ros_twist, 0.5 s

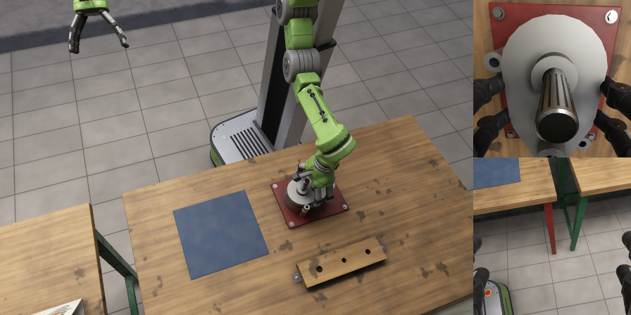R 609 -66 289, 21 71 -67, 95 -32 -4, 126, tips 18 -74 147, 18 74 147, -18 74 147, -18 -74 147. L 215 558 81, 0 0 -100, -17 -99 0, 80, tips 19 49 147, 18 -47 147, -18 -46 147, -18 47 147. Base. Camera 672 824 1019, -28 -43 -86, -87 48 5

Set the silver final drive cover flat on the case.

right_twist: {linear: {x: 0.000, y: 0.000, z: 0.000}, angular: {x: 0.00, y: 0.00, z: 0.00}}
right_gripper: {position: 0.126}
right_thumb: {thumb_x: 0.000, thumb_y: 0.000, thumb_z: 0.000}
right_index: {index_x: 0.000, index_y: 0.000, index_z: 0.000}
right_middle: {middle_x: 0.000, middle_y: 0.000, middle_z: 0.000}
right_ring: {ring_x: 0.000, ring_y: 0.000, ring_z: 0.000}
left_twist: {linear: {x: 0.000, y: 0.000, z: -0.014}, angular: {x: 0.00, y: 0.00, z: 0.00}}
left_gripper: {position: 0.063}
left_thumb: {thumb_x: 0.000, thumb_y: 0.060, thumb_z: 0.010}
left_index: {index_x: 0.000, index_y: -0.090, index_z: 0.028}
left_middle: {middle_x: 0.000, middle_y: -0.085, middle_z: 0.026}
left_ring: {ring_x: 0.000, ring_y: 0.090, ring_z: 0.028}
cmd_vel: {linear: {x: 0.000, y: 0.000}, angular: {z: 0.000}}
